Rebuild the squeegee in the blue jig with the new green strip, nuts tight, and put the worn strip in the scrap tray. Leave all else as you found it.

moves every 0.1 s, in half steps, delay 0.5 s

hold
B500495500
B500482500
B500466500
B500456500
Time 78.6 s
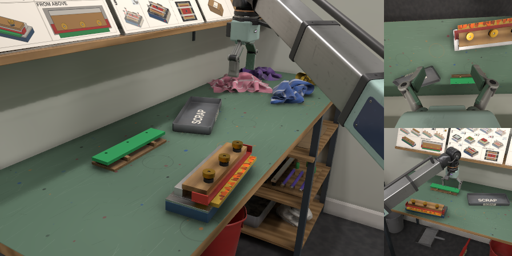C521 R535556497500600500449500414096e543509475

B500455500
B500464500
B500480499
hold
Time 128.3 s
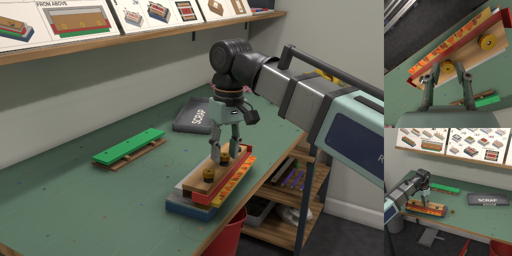C521 R522594453500600500408500461037e538543435

R500500500500642500500
R500500500500602500500
R500500500500546500484
R500500500500470500500
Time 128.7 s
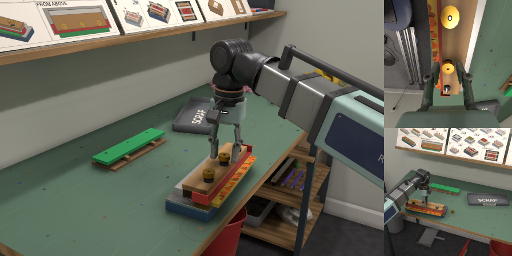C521 R522594453500600500407500537037e538543435

R500500500500408500500
R500500498500368500500
R500500500500354500500
R500500500500350500500
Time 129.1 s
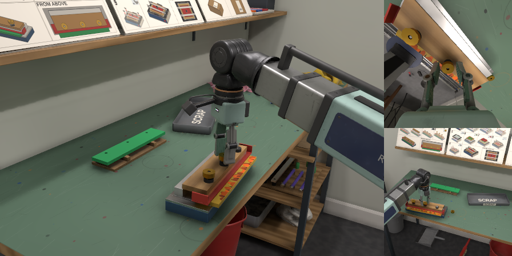C521 R522594453500600500463500593037e538543435

R500500500500350500495
R500500500500350502500
R500500500500350502500
R500500500500350502500
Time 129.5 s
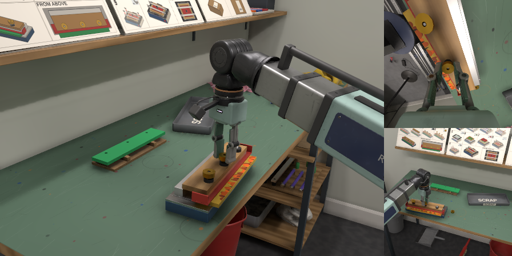C521 R522594453500600500425500566025e538543435

R500500500500350500500
R500500500500350500500
R500500500500350500500
R500500500500348500500
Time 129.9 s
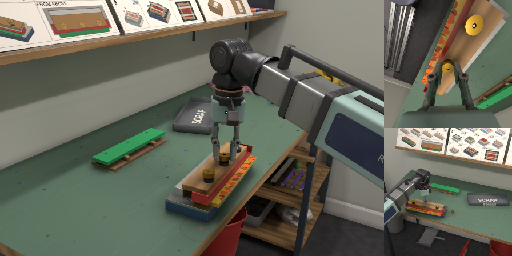C521 R522594453500600500401500483025e538543435

R500500500500348500500
R500500500500350500500
R500500500500350500500
R500500500500350500500
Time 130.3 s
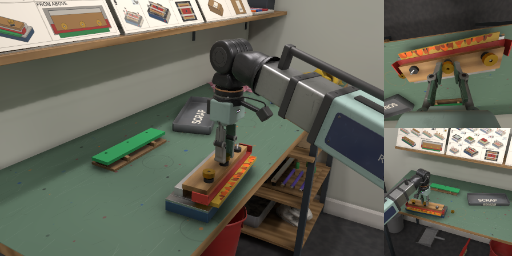C521 R522594453500600500451500413025e538543435

R500498500500350500500
R500498500500350500500
R500496500500350502500
R500496500500350502500
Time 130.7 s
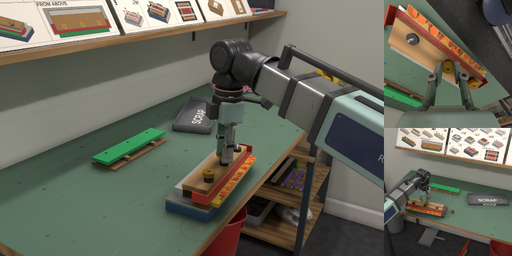C521 R522594453500600500538500407025e538543435

R500494500500358500500
R500494500500398500500
R500498500500446500500
hold
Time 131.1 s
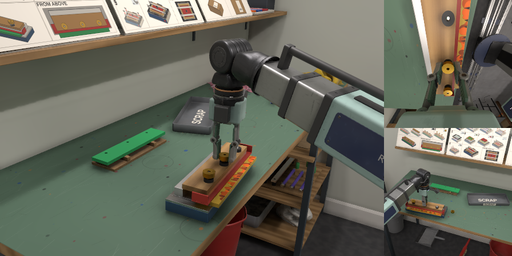C521 R522594453500600500596500471025e538543435

hold
hold
hold
R500486500
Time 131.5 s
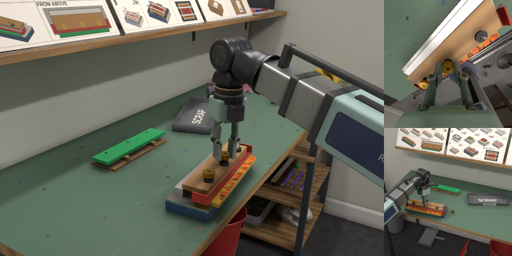C521 R522593453500600500590500543025e538543435

R498474500500504500500
R485466507500528500500
R470468514500556500500
R457476521500590500500
R452486524500614500500
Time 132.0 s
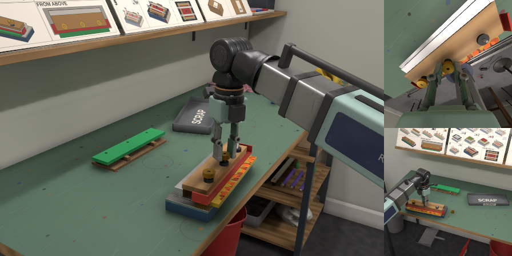C521 R522593453500600500588500547025e538543435

R444494527500630500500
R439500531500636500500
R435506531500638500500
R435512531500638500500
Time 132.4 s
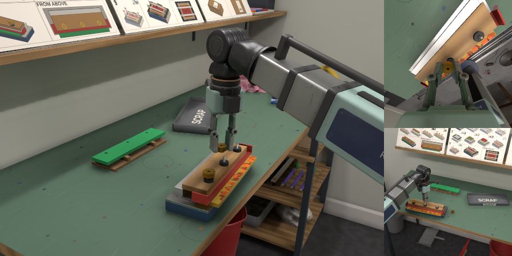C521 R520589454500600500594500534025e536539436

R440524528500638502500
R448534527500638502500
R459544520500638502500
R469548516500638500500
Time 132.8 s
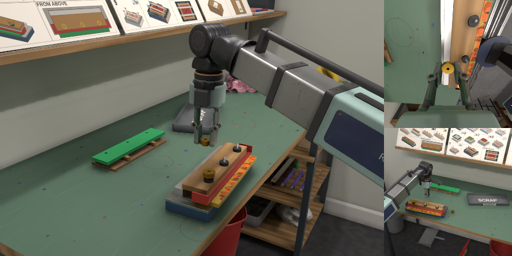C521 R511587458500600500593500464025e527537441

R478556511500638500500
R483562507500634500500
R491568504500616500500
R494570501500590502500
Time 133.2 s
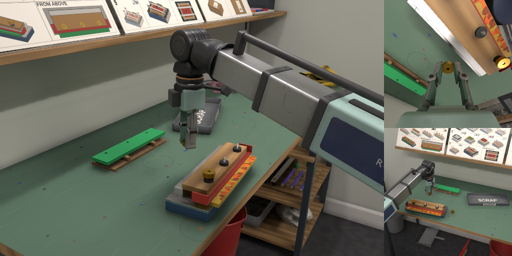C521 R500592464500600500527500404025e518540446

R498562500500556502500
R500552500
R500534500
R500518500500502500515
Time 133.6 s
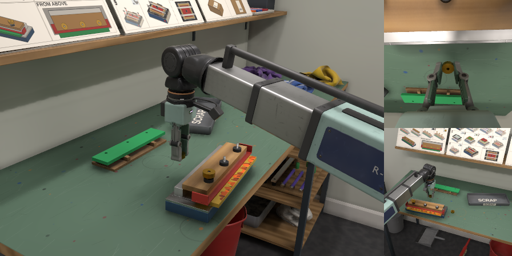C521 R496601466500600500450500414025e513547448

hold
hold
hold
hold
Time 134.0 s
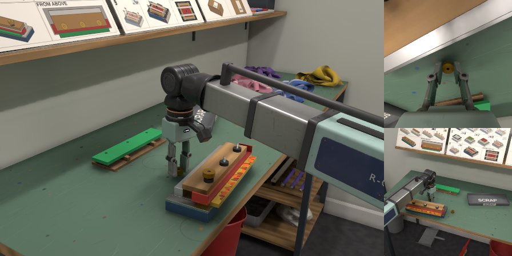C521 R495612466499600500425500434025e513557448

hold
R500490500
R500480500
R500466500
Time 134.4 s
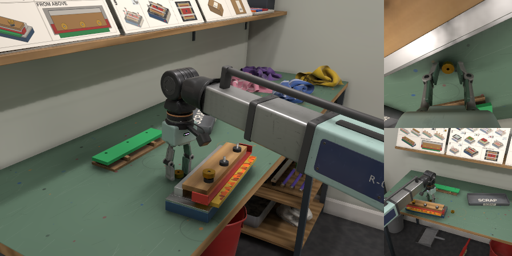C521 R495613466500600500424500434040e513559448

R500454500500506500500
R502444500500534500500
R503438495500568500500
R506436489500600500500
R510436480498620500500
